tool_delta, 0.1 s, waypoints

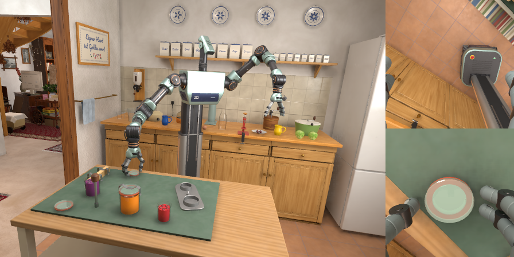R -308 571 1248, 0 100 1, -70 0 -71, 69, tips 0 -44 145, 12 42 146, -12 42 146. L 581 259 1612, 0 100 0, -92 0 -40, 126, tips 0 75 145, 12 -74 147, -12 -74 147. Base. Camera 604, 1 24 97, 100 -5 0

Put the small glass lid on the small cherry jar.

R500500502500500501501t500500500i500500500m500500500 L500500500500500500500 B500500500
